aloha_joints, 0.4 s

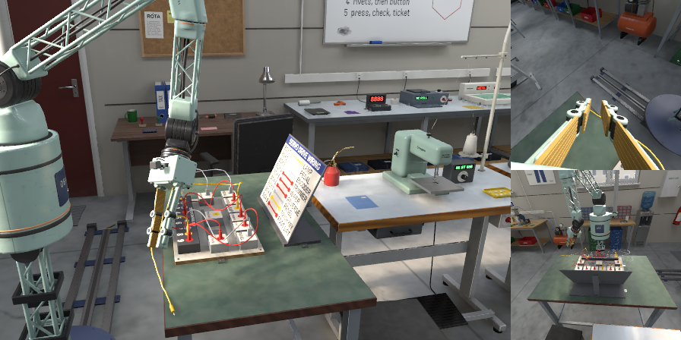R joints 18 55 133 -93 36 41, 450 -346 961, -27 -52 -81, -63 73 -27, 27. Torso joints 346. Base. Camera 489 -1459 1556, 20 92 -34, 98 -21 0
[0.320, 0.966, 2.320, -1.622, 0.620, 0.722, 0.15, 0.346, 0.000, 0.000, 0.000]

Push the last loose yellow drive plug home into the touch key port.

[0.307, 1.065, 2.367, -1.890, 0.822, 0.768, 0.15, 0.346, 0.000, 0.000, 0.000]
